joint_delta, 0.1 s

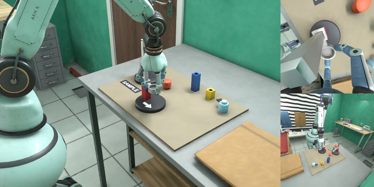R joints 27 17 114 14 40 23, 386 -177 102, 6 7 -100, 50 -86 -3, 44, tips 0 -29 146, 25 16 146, -26 16 147. Torso joints 227. Base. Camera -312 -800 639, 61 61 -52, 69 -72 -3

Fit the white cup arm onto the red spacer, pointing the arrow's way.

R500500500500500500512t500494500i506502500m495503499
